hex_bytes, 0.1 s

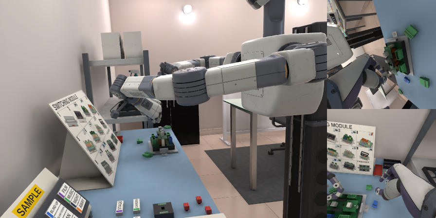R -92 187 1155, -8 86 -50, -99 0 14, 10, tips 15 29 124, 15 65 126, 6 44 75, -10 40 66, -22 39 60. L -52 224 1014, 12 54 83, -86 -36 36, 0, tips 16 -37 124, 17 -59 125, 6 -45 63, -10 -43 56, -22 -42 51. Base. Camera 351, -1 18 98, 100 6 0

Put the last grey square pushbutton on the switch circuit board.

800800800800800800E448008008008008008008008008008008008008008008007F27D080F75F7936D7FFF800800800800800800800800800800800800800800800800800800
